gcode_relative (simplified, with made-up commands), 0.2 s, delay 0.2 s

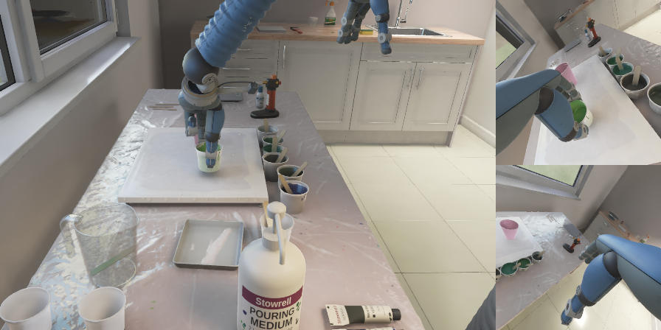R 737 130 390, 0 0 -100, 100 0 0, 154, tips 26 -17 196, 37 167 199, 7 168 200, -22 168 194. L 751 639 110, 0 0 -100, -95 33 0, 59, tips 26 -29 198, 42 -114 200, 11 -115 199, -19 -69 90. Camera -201 1051 595, 78 -44 -45, -48 -88 3

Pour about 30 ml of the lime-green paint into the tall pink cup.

T2 G91 G1 X23.7 Y-0.9 Z26.2 A2.2 B-1.0 C1.0 S44.8
